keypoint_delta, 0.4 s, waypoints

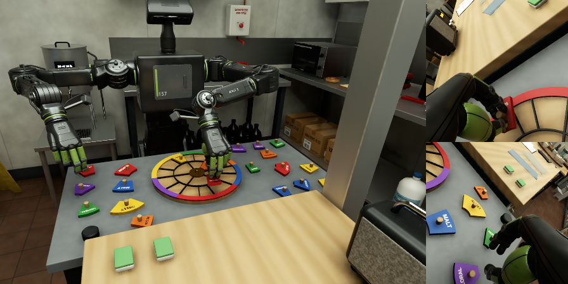R -389 423 693, 4 100 -3, 65 -5 -76, 22, tips 15 28 124, 24 65 125, 6 65 125, -10 40 66, -21 39 60. L 12 447 714, 2 100 -4, -41 5 91, 4, tips 16 -35 124, 24 -55 125, 6 -52 125, -10 -42 57, -21 -41 52. Base. Camera 522, 1 43 90, 100 -3 0

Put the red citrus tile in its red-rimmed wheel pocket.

R500500500501501501501501501t500500500m500500500l500500499 L474517506510497464506493472t500490497i498506498m500504498r500499499l500500500 B500500500
